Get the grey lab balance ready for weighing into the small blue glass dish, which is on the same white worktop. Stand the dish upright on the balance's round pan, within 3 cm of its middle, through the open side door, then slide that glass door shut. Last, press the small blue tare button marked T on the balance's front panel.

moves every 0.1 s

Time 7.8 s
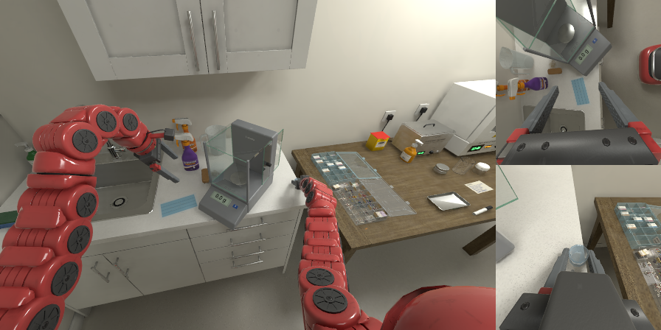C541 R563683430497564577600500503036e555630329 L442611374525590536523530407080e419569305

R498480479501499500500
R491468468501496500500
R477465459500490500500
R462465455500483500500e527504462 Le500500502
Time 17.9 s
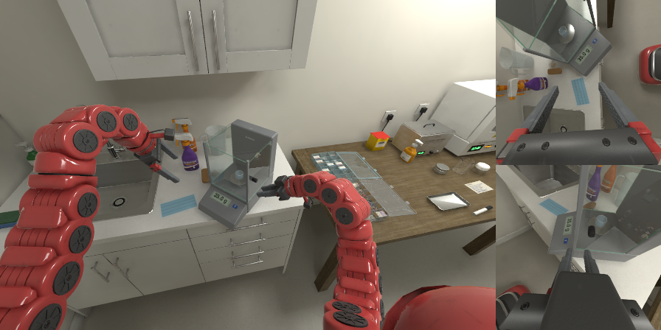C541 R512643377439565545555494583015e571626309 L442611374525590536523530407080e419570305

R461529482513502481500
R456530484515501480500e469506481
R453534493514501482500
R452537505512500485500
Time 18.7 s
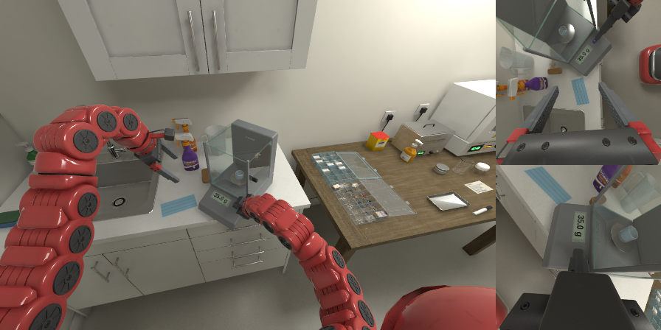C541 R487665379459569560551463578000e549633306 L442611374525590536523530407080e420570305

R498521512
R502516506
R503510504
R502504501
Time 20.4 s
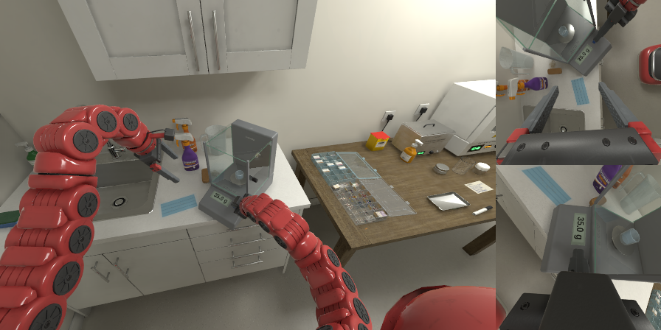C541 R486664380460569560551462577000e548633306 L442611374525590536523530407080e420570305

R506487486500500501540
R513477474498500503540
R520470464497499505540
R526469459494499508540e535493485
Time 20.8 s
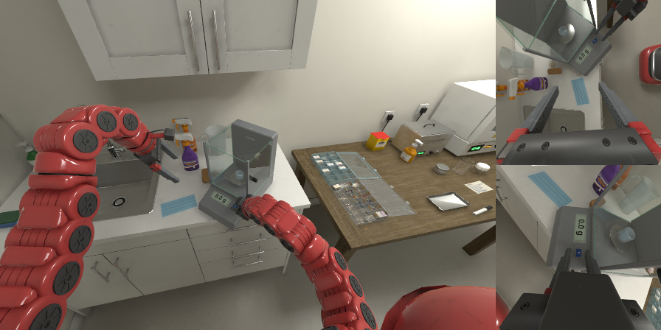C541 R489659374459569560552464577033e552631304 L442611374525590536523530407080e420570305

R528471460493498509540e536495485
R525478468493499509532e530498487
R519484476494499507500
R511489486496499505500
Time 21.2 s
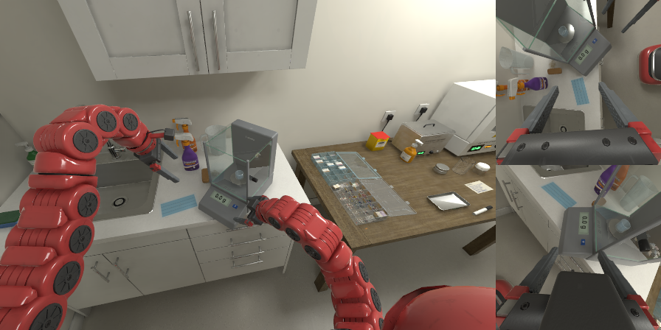C541 R496652364452568555554474580080e562630299 L442611374525590536523530407080e419570306

R505494492
R502497496
hold
hold
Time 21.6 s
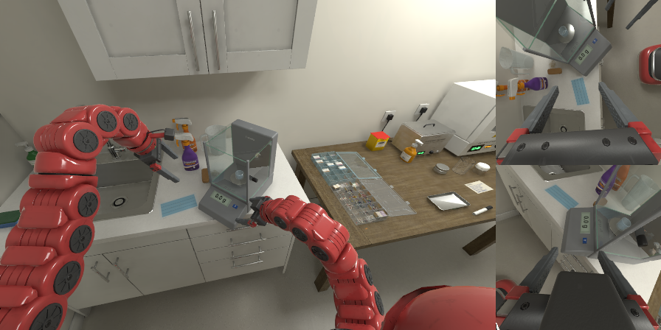C541 R498651362450568553554477581080e563630298 L442611374525590536523530407080e420570305

hold
hold
hold
hold
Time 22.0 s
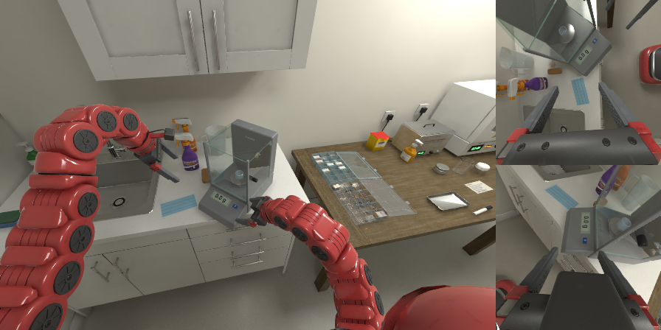C541 R498651362450568553554477581080e563630298 L442611374525590536523530407080e419570305

hold
hold
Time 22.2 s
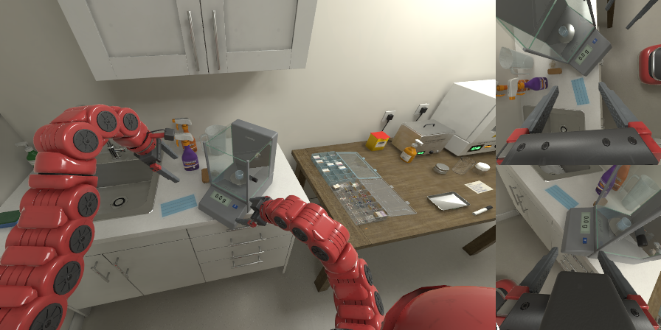C541 R498651362450569553554477581080e563630298 L442611374525590536523530407080e420570305

R501499499
done
